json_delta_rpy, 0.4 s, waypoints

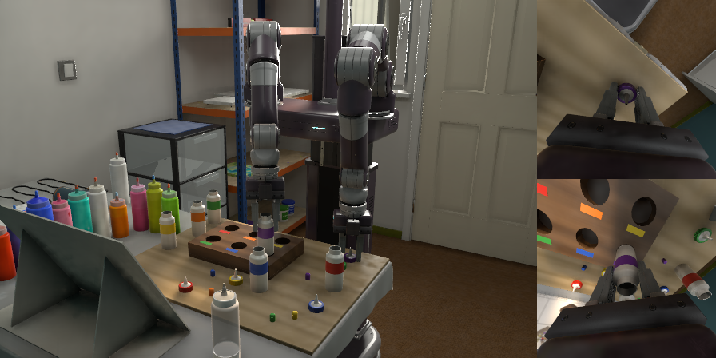R 446 87 126, 11 7 -99, -58 81 0, 40. L 286 249 22, -1 0 -100, -49 87 0, 32. Base. Camera 1358 728 597, -79 -54 -30, -57 82 -1

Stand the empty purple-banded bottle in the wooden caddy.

{"right": {"position": {"x": -0.3, "y": -0.3, "z": -29.0}, "rotation": {"roll": 0.1, "pitch": -0.2, "yaw": -1.0}, "grip": 0.31}, "left": {"position": {"x": -0.4, "y": -0.2, "z": 0.5}, "rotation": {"roll": 0.1, "pitch": 0.3, "yaw": 0.0}, "grip": 0.23}, "base": {"forward": 0.1, "left": -0.1, "turn_left": 0.0}}
